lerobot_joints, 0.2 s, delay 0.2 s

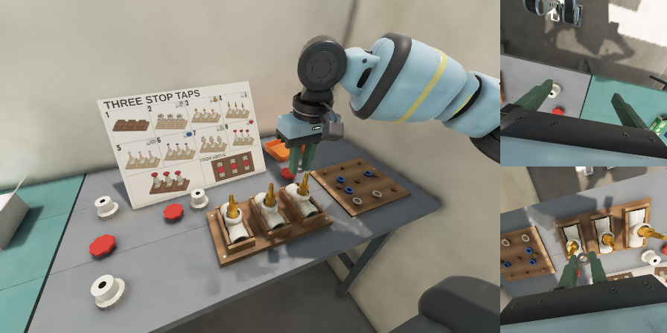R joints 134 52 -86 105 101 -101 55, 498 -265 973, 1 0 -100, 0 100 0, 22. L joints 140 64 -81 134 -66 102 -106, 349 260 995, 0 0 -100, 0 100 0, 110. Torso joints 335. Base. Camera 217 -32 1248, 73 -29 -62, -37 -93 0
{"right_j1.pos": 133.8, "right_j2.pos": 51.6, "right_j3.pos": -85.9, "right_j4.pos": 105.4, "right_j5.pos": 100.5, "right_j6.pos": -100.8, "right_j7.pos": 55.1, "right_grip.pos": 20, "left_j1.pos": 140.5, "left_j2.pos": 63.9, "left_j3.pos": -81.0, "left_j4.pos": 134.3, "left_j5.pos": -65.8, "left_j6.pos": 102.2, "left_j7.pos": -106.4, "left_grip.pos": 100, "t1.pos": 335.3, "forward.pos": 0.0, "left.pos": 0.0, "turn_left.pos": 0.0}

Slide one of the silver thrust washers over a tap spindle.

{"right_j1.pos": 135.6, "right_j2.pos": 36.4, "right_j3.pos": -86.0, "right_j4.pos": 99.1, "right_j5.pos": 102.9, "right_j6.pos": -99.9, "right_j7.pos": 63.9, "right_grip.pos": 0, "left_j1.pos": 140.8, "left_j2.pos": 63.9, "left_j3.pos": -80.8, "left_j4.pos": 134.2, "left_j5.pos": -65.5, "left_j6.pos": 102.3, "left_j7.pos": -106.4, "left_grip.pos": 100, "t1.pos": 333.5, "forward.pos": 0.2, "left.pos": -0.2, "turn_left.pos": 0.0}
